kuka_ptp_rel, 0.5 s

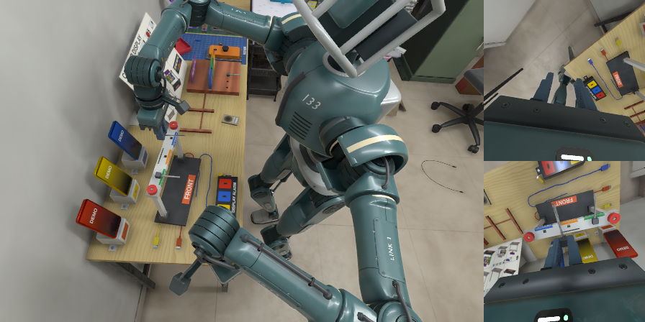R joints 105 21 -96 87 -76 90 86, 479 -54 296, 0 1 -100, 34 94 1, 14. L joints 100 70 -86 114 99 -102 -114, 392 325 294, -1 2 -100, 37 -93 -2, 42. Torso joints 466. Base. Camera 409 456 906, -18 -51 -84, -97 24 6

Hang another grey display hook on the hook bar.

R: PTP_REL {A1 -5.16, A2 -1.79, A3 -2.91, A4 -1.10, A5 -4.17, A6 -4.87, A7 0.75}
R: GRIP(0.0)
L: PTP_REL {A1 -0.03, A2 0.12, A3 0.00, A4 0.02, A5 -0.02, A6 0.04, A7 -0.10}
